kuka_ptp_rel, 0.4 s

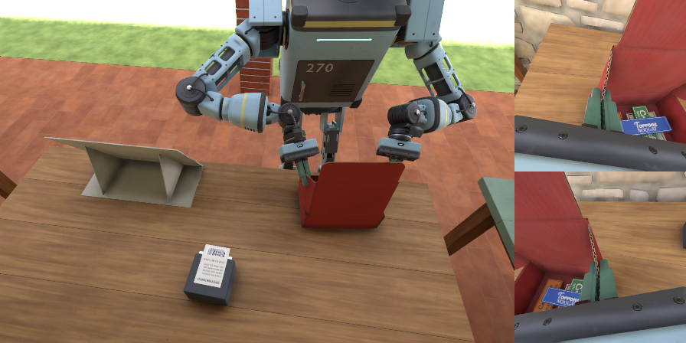R joints 81 47 -88 129 9 -68 77, 500 -126 189, 82 24 -51, 30 -95 3, 2. L joints 50 40 -53 130 8 -72 51, 499 133 190, 83 -23 -51, -28 -96 -3, 2. Torso joints 481. Base. Camera 990 -275 867, -62 0 -79, 1 100 0

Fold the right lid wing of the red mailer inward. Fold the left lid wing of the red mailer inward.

R: PTP_REL {A1 -4.29, A2 -10.31, A3 1.24, A4 -1.89, A5 -8.04, A6 -20.02, A7 9.95}
R: GRIP(0.6)
L: PTP_REL {A1 -2.21, A2 -10.91, A3 -2.66, A4 -2.06, A5 -16.76, A6 -14.66, A7 8.58}
L: GRIP(0.3)
